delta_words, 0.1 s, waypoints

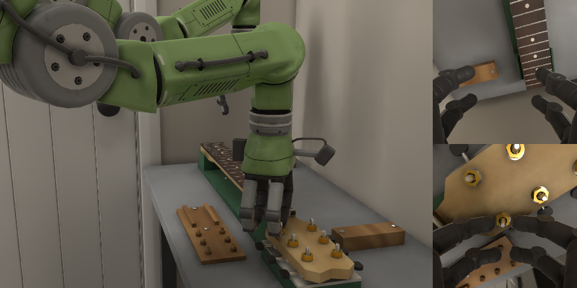R 75 308 706, 0 100 0, -30 0 -95, 17, tips 18 -17 131, 18 16 131, -18 12 130, -18 -12 129. L 62 207 1162, 0 100 0, -100 0 3, 66, tips 19 41 146, 18 -41 146, -18 -41 146, -18 41 146. Base. Camera 1222, 0 24 97, 100 0 0

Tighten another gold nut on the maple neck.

R up 3 near 2 ccw 7 close 3t500501500i500500500m500501500r500498500 L right 0 open 1t500500500i500499500m500499500r500501500 B501501500
